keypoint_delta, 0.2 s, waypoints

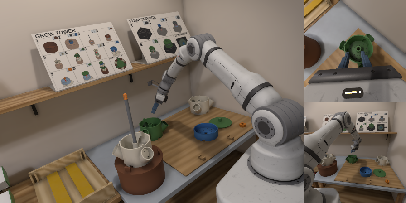R -71 505 1171, -53 85 4, 8 1 100, 36. Camera 698, -6 36 93, 99 16 0

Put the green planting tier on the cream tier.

R487525541493501535520500529
